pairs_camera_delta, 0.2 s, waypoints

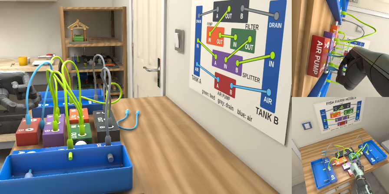R -325 30 870, 62 56 -55, 76 -28 58, 0, tips 22 46 130, 25 63 132, 8 54 75, -14 52 67. Base. Camera 371, 0 -97 -25

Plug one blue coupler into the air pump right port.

position x=+0 y=+19 z=+6 rotation rx=-0.4 ry=-0.2 rz=-0.1 grip=+1 thumb thumb_x=+2 thumb_y=+14 thumb_z=-8 index index_x=+3 index_y=-13 index_z=-9 middle middle_x=+0 middle_y=-1 middle_z=+0 ring ring_x=+0 ring_y=+0 ring_z=+0 | base forward=+0 left=+0 turn_left=+0.0
